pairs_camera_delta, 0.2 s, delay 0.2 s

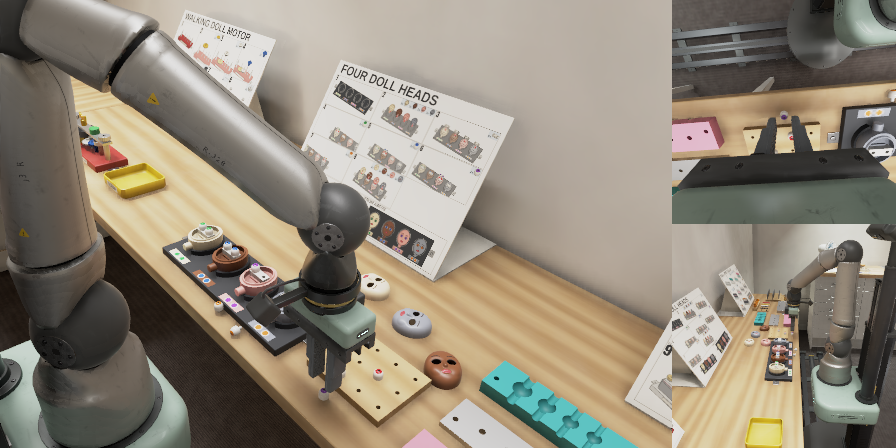R -14 187 678, -5 86 51, -67 -41 62, 21. Base. Camera 558, 5 -86 -52

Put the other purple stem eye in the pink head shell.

position x=+0 y=+16 z=+11 | base forward=+0 left=+0 turn_left=+0.0
